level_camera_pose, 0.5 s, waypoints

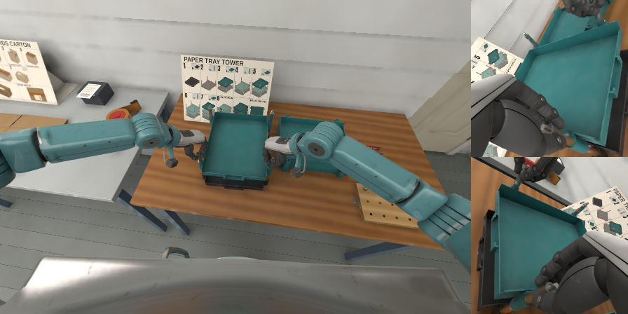R 124 543 347, 0 100 0, -70 0 72, 8, tips 15 33 124, 24 55 126, 7 58 126. L -130 543 372, 0 100 0, -72 0 -69, 8, tips 15 -35 125, 24 -56 126, 6 -59 125. Base. Camera 716, 0 83 56, 100 0 0
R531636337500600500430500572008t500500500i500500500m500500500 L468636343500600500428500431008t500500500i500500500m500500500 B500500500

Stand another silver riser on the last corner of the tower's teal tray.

R531636337500600500430500572014t500497500i500503500m500503500 L468636343501600500428501431013t500503500i500497500m500497500 B500499500
